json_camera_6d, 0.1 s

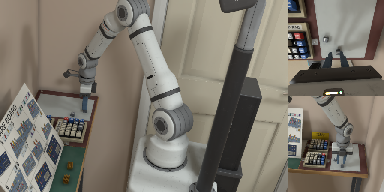R -265 41 1716, -13 86 50, -6 -51 86, 24. Base. Camera 977, 13 -85 -51
{"arm": {"position": [-0.265, 0.041, 1.716], "rotation": [-0.989, -0.087, -0.116, -0.056, -0.507, 0.860], "gripper": 0.024}, "base": [0.000, 0.000, 0.000]}

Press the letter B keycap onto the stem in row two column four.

{"arm": {"position": [-0.264, 0.042, 1.724], "rotation": [-0.989, -0.084, -0.122, -0.062, -0.516, 0.854], "gripper": 0.024}, "base": [0.000, 0.000, 0.000]}
